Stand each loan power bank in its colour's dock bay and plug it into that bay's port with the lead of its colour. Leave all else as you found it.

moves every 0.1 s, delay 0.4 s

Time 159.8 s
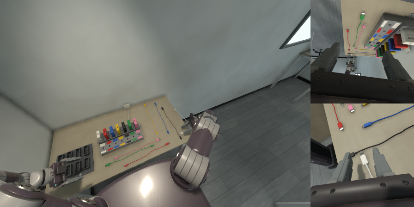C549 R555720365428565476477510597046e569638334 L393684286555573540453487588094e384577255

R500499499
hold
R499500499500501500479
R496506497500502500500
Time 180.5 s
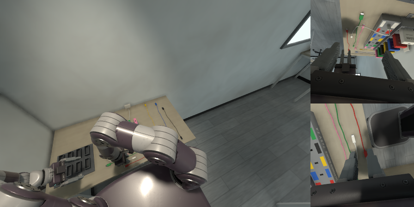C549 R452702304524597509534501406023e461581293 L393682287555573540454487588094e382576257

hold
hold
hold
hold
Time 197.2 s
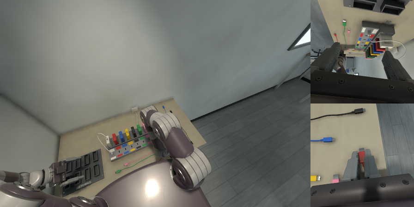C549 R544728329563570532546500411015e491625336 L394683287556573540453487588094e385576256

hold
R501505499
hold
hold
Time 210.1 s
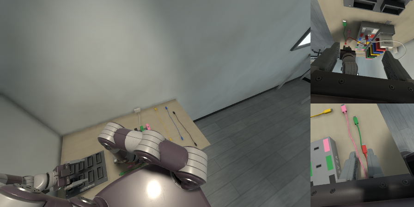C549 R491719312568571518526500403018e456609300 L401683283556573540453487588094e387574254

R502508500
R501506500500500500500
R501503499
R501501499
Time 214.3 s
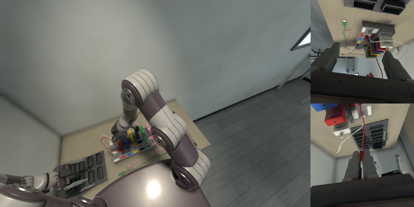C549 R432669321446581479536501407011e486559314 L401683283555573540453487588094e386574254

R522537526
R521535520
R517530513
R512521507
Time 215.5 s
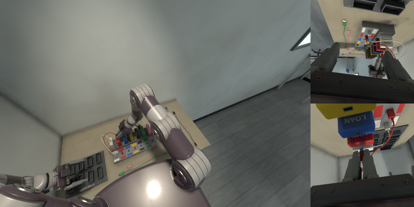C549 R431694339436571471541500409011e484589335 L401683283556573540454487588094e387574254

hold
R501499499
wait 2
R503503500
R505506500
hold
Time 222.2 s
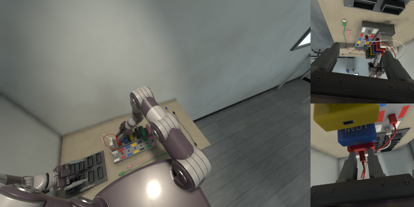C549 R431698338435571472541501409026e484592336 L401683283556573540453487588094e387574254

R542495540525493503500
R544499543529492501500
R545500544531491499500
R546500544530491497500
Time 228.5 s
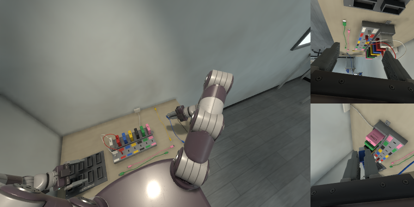C549 R520670362420558515543573447015e558570334 L400683283556573540454487588094e386574254

R456526472490500495500e471515520
R454531474493500493500e463519522
R454531476494500493500e456522522
R455531478494500492500e448523520
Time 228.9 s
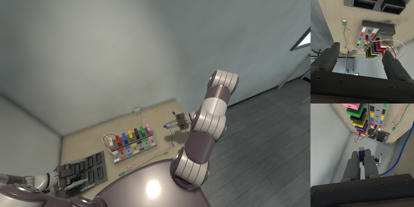C549 R513666341412548494532548418015e559570333 L400684283556573540454487588094e385575254

R456531481494500491500
R457532485493501491500
R457532489492501491500
R458531491492500490500
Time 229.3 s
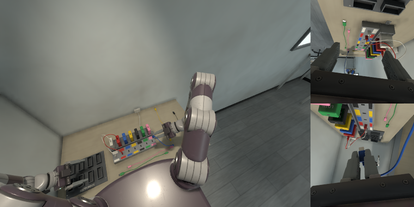C549 R493678329417553487536534413015e544578342 L400684283555573540454487588094e386575254

R459531492493500490500
R461530494493501491500
R464529498494501492500
R472527504496500495500
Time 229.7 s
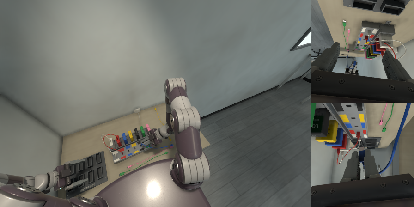C549 R474692323424562480540518410015e517588347 L401684283555573540454487588094e386575254

R480523508498500498500
R488517508
R494510507
R498504504
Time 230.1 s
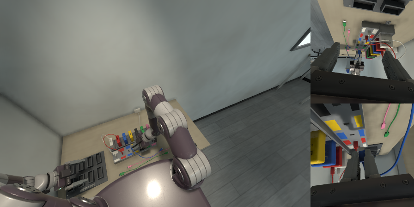C549 R457706320434570472541502409015e494597342 L401684283555573540454487588094e386575254

hold
hold
hold
R501502499
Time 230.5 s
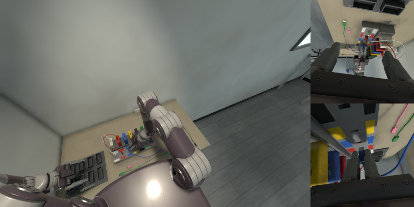C549 R451714323435570471541500409015e489604341 L401684283555573540454487588094e386575254

R500504499
R500505500
R501505500
R502505500
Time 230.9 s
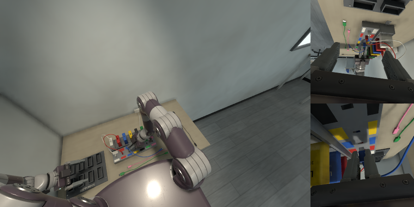C549 R450715324435571471541500409015e489605341 L401684283556573540453487588094e386575254

R501505499500501499500
R501504499
R501504499
R501504499
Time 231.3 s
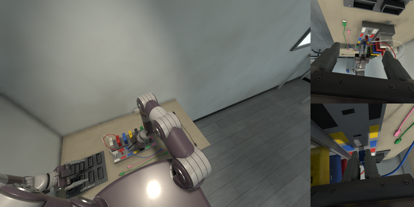C549 R450717324435570471541500409015e488607341 L401684283556573540454487588094e386575254

hold
hold
R501505499
R501508499501500499500
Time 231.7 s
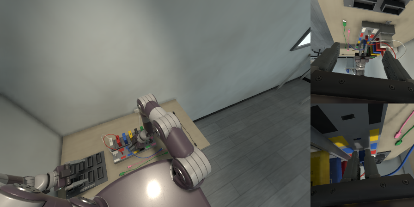C549 R450719324435570471540500408015e488609341 L401684283556573540454487588094e386575254

R501509499
R501509499
R501507499
hold
hold
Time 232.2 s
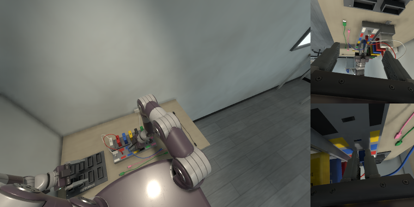C549 R450719324435570471540500409015e488610341 L401684283556573540454487588094e386575255

R501503499
R501501499501500498515
R501500499
R501499499500500499500
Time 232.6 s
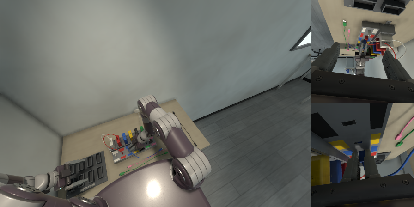C549 R450720324434570471540500409015e488611342 L400684284555573540454487588094e386575255

hold
R502498499
R505494500
R510488501
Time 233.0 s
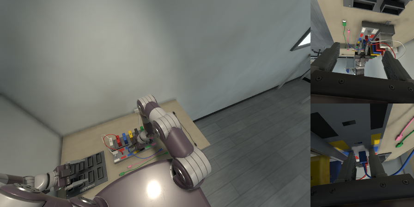C549 R450720323435571472540500409030e488610341 L401684283556573540454487588094e386575254

R518483499501499497500
R526481495502498493512
R533487493503495483500
R538496493506493472500
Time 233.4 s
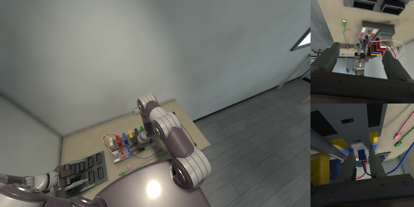C549 R452718324436571472540500409030e489609341 L401684283556573540453487588094e386575254

R541502496510492463500
R544505499514491458500
R544504504519491458500
R544503506523492460500
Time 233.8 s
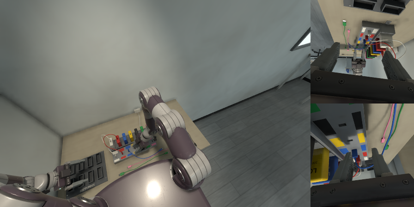C549 R463712322451583472544496410042e491597341 L401684283556573540454487588094e386575254

R544501505527493461500
R542500505529493464500
R535503505527494471500
R527508504522495478500
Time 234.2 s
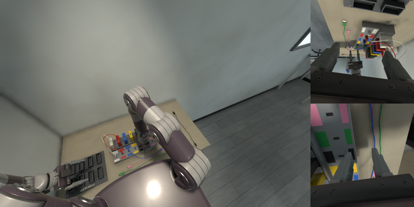C549 R482714323509599492550488414042e479587329 L401684283556573540454487588094e386575254

R517512503515496486500
R508512502508498494500
R504508500
hold
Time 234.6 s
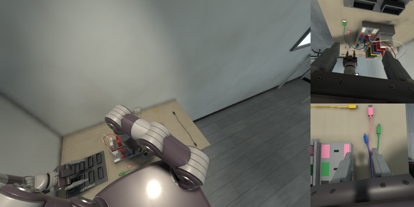C549 R498715326553580530554496416042e463598313 L401684283555573540454487588094e386575255

hold
hold
R507503502503499502476
R515507504507499504500
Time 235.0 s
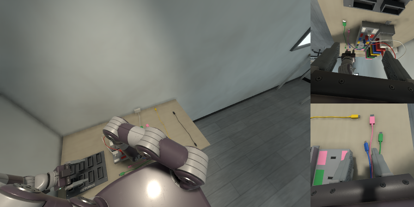C549 R501719326558571539556500417042e458610307 L401684283556573540454487588094e386575254

R520510505510499506500
R521511505511499507500
R515511503508499506500
R508509501504500504500
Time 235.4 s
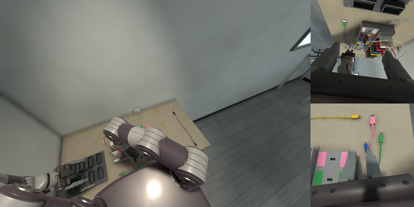C549 R503720327557571542557504418018e459611307 L401684283556573540454487588094e386575254

R503508500
R502507499
R501504499
hold
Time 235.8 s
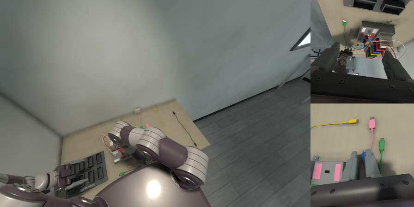C549 R510725329550569552556519420018e460619308 L401684283556573540454487588094e386575254

hold
R501501500500499500492
hold
hold
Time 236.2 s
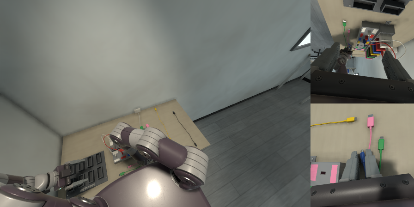C549 R510728329550569552556520420018e461622308 L401684283556573540454487588094e386575254

R501500500
hold
R500501500497500499500
R500502500494500497500
R500503501492500495500
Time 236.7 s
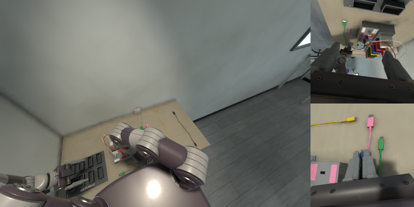C549 R510728329550569553557520420009e461623308 L401684283556573540454487588094e386575255

R500504501492500494500
R500505501492500494500
R500505501493500496491
R501505501495500499500
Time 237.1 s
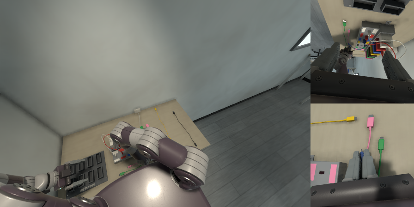C549 R510728329551570550557515419009e461622309 L401684283556573540454487588094e386575255

R500505501498500500500
hold
hold
hold
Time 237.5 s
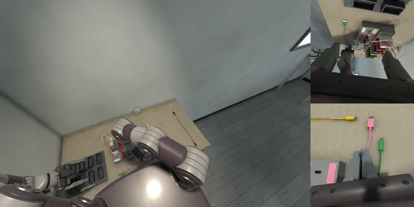C549 R510728329558570542558501418006e462621313 L401684284556573540453487588094e386575255

R500498501499501502500
R499489500499503503500
R494476498498510505500
R488464496496519507500
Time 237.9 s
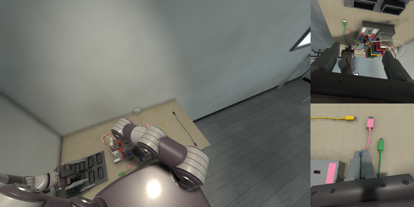C549 R510728330559569541558499418006e462621313 L401684284556573540454487588094e386575255

R481459494494528513500
R475458492494535519500
R470459493495537525500
R467460496498536530500
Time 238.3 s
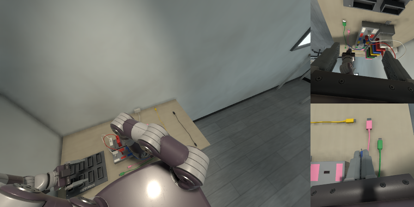C549 R508721328559574533549501413006e463613314 L401684283556573540454487588094e386575254

R465461500502534532500
R465464504506531532500
R472473507507524525500
R481482508506516518500
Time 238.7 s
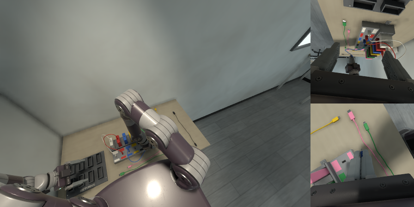C549 R496703325540592501500501400006e473585321 L401684283556573540454487588094e386575254

R484487508506512514500
R485488508507512513500
R483486508508513514500
R474479514513520519500
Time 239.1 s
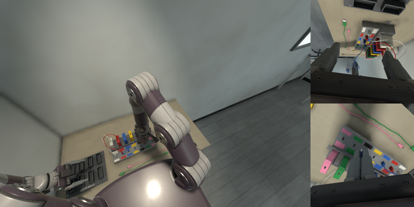C549 R481690328500600501460501408006e487564320 L401684283556573540454487588094e386575254

R465473522519527523500
R463473528523529522500
R464479529523528518500
R465493524518522512500
